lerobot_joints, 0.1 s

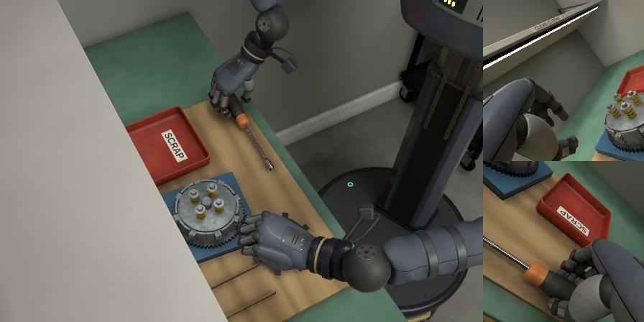R joints -22 79 -37 127 -8 -55 105, 307 -374 37, 0 1 -100, 93 -36 0, 27, tips 15 26 124, 21 68 126, 3 68 126, -13 67 122, -28 63 109. L joints 50 14 -58 62 117 -39 -75, 612 -91 181, 15 -60 -79, -19 76 -62, 13, tips 15 -27 124, 15 -66 125, 7 -43 74, -10 -40 66, -21 -39 60. Torso joints 857. Base. Camera 999 203 1117, -44 -36 -82, -63 78 0
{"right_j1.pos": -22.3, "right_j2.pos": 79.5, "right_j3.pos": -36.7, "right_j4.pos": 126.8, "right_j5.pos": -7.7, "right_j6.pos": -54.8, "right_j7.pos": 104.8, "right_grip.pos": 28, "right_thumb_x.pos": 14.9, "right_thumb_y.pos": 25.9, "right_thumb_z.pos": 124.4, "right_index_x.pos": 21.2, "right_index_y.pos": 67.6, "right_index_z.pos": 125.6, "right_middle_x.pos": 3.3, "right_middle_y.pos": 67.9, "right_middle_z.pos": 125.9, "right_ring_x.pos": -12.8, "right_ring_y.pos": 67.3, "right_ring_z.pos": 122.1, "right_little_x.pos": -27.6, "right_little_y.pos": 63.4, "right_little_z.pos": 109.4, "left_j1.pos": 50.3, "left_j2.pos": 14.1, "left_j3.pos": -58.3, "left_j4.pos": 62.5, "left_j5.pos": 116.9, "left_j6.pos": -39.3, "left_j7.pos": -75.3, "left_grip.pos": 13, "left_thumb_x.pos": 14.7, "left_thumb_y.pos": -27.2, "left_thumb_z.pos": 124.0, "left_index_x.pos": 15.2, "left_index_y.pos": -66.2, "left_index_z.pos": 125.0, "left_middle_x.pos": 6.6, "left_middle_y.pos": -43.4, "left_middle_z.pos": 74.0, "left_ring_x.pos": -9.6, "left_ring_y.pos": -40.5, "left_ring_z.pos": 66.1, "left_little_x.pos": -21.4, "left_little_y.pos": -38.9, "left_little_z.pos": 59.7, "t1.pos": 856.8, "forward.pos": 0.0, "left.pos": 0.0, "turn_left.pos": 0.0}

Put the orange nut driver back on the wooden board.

{"right_j1.pos": -22.4, "right_j2.pos": 79.1, "right_j3.pos": -36.8, "right_j4.pos": 126.4, "right_j5.pos": -8.1, "right_j6.pos": -54.5, "right_j7.pos": 104.8, "right_grip.pos": 12, "right_thumb_x.pos": 14.9, "right_thumb_y.pos": 51.2, "right_thumb_z.pos": 116.3, "right_index_x.pos": 20.8, "right_index_y.pos": 52.4, "right_index_z.pos": 120.6, "right_middle_x.pos": 3.7, "right_middle_y.pos": 62.4, "right_middle_z.pos": 124.3, "right_ring_x.pos": -12.3, "right_ring_y.pos": 65.3, "right_ring_z.pos": 122.0, "right_little_x.pos": -27.7, "right_little_y.pos": 62.6, "right_little_z.pos": 109.3, "left_j1.pos": 50.3, "left_j2.pos": 14.1, "left_j3.pos": -58.3, "left_j4.pos": 62.5, "left_j5.pos": 116.9, "left_j6.pos": -39.3, "left_j7.pos": -75.3, "left_grip.pos": 13, "left_thumb_x.pos": 14.9, "left_thumb_y.pos": -27.2, "left_thumb_z.pos": 124.0, "left_index_x.pos": 15.1, "left_index_y.pos": -66.4, "left_index_z.pos": 125.0, "left_middle_x.pos": 6.5, "left_middle_y.pos": -43.3, "left_middle_z.pos": 73.6, "left_ring_x.pos": -9.6, "left_ring_y.pos": -40.3, "left_ring_z.pos": 65.8, "left_little_x.pos": -21.2, "left_little_y.pos": -39.0, "left_little_z.pos": 59.8, "t1.pos": 856.8, "forward.pos": 0.0, "left.pos": 0.0, "turn_left.pos": 0.0}
